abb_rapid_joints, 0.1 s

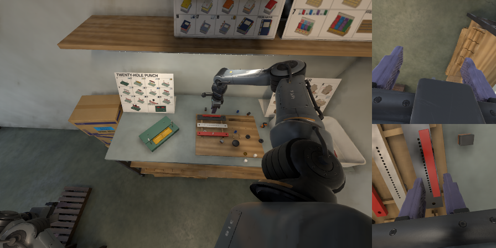R joints 93 81 -124 78 -59 7 -124, 363 -640 98, 0 0 -100, 54 -84 0, 30. L joints 34 6 -3 74 21 -109 15, 604 303 151, 0 0 -100, 58 -82 0, 94. Torso joints 574. Base. Camera 200 -57 813, 31 -44 -85, -82 -57 0
T_ROB_R: MoveAbsJ [93.3,80.9,-124.4,78.0,-59.4,6.6,-123.9], vmax, fine, tool0;
T_ROB_R: g_MoveTo 30.0;
T_ROB_L: MoveAbsJ [34.3,6.1,-3.2,74.0,20.7,-109.3,14.8], vmax, fine, tool0;
T_ROB_L: g_MoveTo 94.0;
Set_torso [574.2];
Set_base [0.0,0.0,0.0];

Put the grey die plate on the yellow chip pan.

T_ROB_R: MoveAbsJ [92.4,80.5,-124.6,77.8,-58.4,6.7,-123.4], vmax, fine, tool0;
Set_base [0.1,0.1,0.0];
